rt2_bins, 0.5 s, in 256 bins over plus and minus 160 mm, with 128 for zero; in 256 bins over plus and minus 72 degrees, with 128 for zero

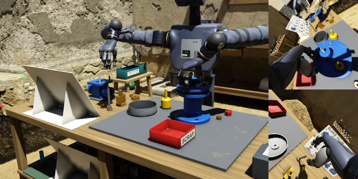R 538 -294 249, 0 0 -100, 100 9 0, 52, tips 15 13 124, 24 80 125, 6 80 125, -10 40 66, -21 39 59. L 580 148 195, 0 -1 -100, -9 100 -1, 44, tips 15 -20 124, 27 -80 126, 6 -78 126, -10 -40 66, -22 -39 60. Camera 1775 534 536, -84 -47 -27, -48 88 -5

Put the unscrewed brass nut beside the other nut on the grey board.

0 129 129 128 128 128 128 118 128 128 128 128 128 128 128 128 128 128 128 128 128 128 128 102 113 128 128 128 128 155 128 128 128 128 128 128 128 127 128 128 128 128 128 128 128
